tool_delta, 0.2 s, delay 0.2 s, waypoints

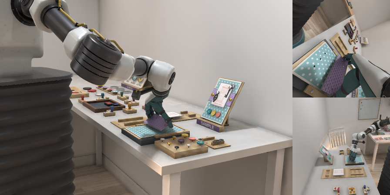R 55 328 1187, 33 92 18, -48 0 88, 96, tips 15 -20 118, 22 117 118, 5 116 120, -12 109 120, -28 107 100. Base. Camera 379, 0 20 98, 100 -1 0

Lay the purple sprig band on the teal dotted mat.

R501499503500500500500t500506502i500491504m500493502r500501500l500500500 B500500500
